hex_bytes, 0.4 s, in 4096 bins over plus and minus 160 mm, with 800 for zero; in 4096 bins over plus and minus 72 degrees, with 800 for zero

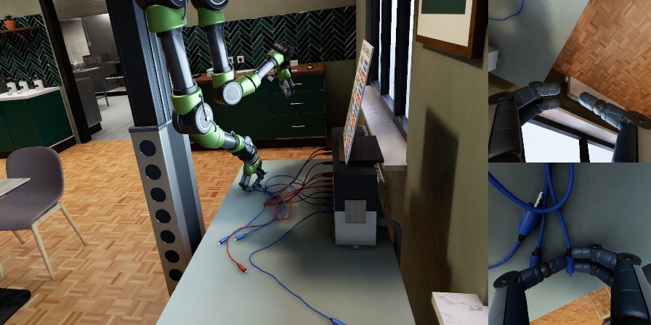R -45 681 1411, -14 99 3, -70 -7 -71, 5, tips 0 -11 126, 12 10 129, -12 11 130. L 177 359 1756, 15 99 2, -27 2 96, 24, tips 0 21 130, 12 -20 130, -12 -20 130. Base. Camera 679, -4 36 93, 99 11 0

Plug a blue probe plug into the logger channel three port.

7F28067A3800800800FFF8007ED80F800800800800800800800800800800800800CF2800800800800800800800800800800800800
